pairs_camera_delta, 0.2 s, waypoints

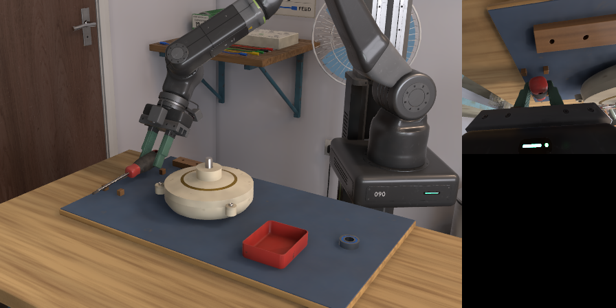R -177 14 1300, -33 93 -15, 82 21 -53, 33. Camera 529, 1 -93 -36

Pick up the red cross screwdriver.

position x=+23 y=-35 z=-19 rotation rx=+6.1 ry=+6.8 rz=-2.1 grip=-32
